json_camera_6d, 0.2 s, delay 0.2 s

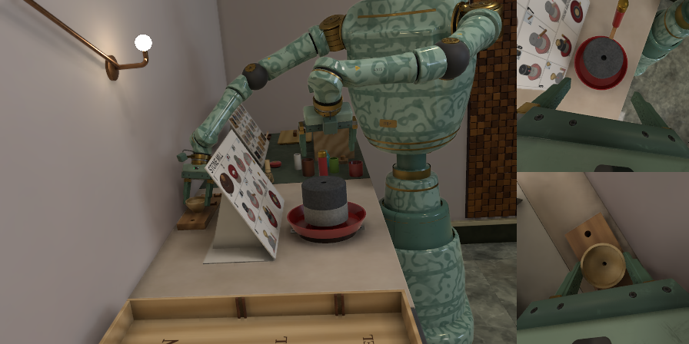R -200 96 1601, -10 99 -11, -90 -4 44, 71. L 175 -61 1253, 9 74 66, 99 -11 -1, 110. Base. Camera 603, -10 -95 -30
{"right": {"position": [-0.200, 0.096, 1.601], "rotation": [-0.435, -0.137, -0.890, -0.895, -0.039, 0.444], "gripper": 0.071}, "left": {"position": [0.175, -0.061, 1.253], "rotation": [-0.065, -0.661, 0.748, 0.994, -0.110, -0.010], "gripper": 0.110}, "base": [0.000, 0.000, 0.000]}

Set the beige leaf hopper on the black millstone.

{"right": {"position": [-0.203, 0.076, 1.594], "rotation": [-0.435, -0.137, -0.890, -0.895, -0.039, 0.444], "gripper": 0.065}, "left": {"position": [0.175, -0.061, 1.253], "rotation": [-0.065, -0.661, 0.748, 0.994, -0.110, -0.010], "gripper": 0.110}, "base": [0.000, 0.000, 0.000]}
